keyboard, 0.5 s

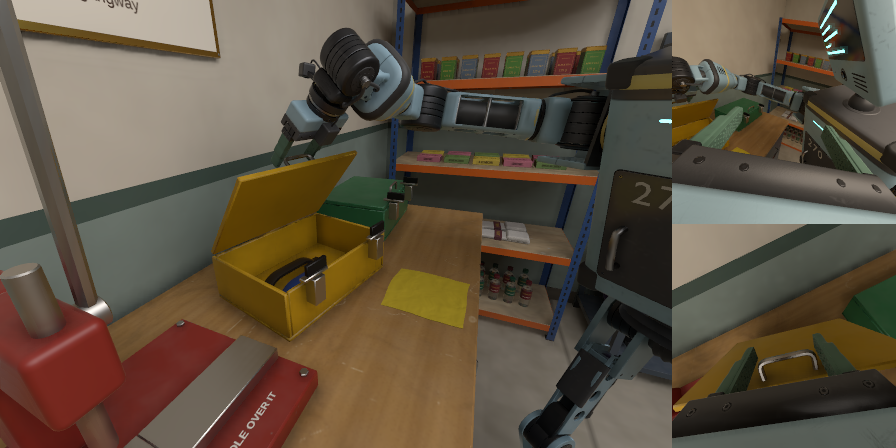R -85 102 607, -51 74 44, 64 0 77, 78. L 337 -84 241, 8 7 99, 100 5 -8, 110. Camera 390, -1 38 92, 100 2 0

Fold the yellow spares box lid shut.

R> d55 f79 s45 i1 j1 x3
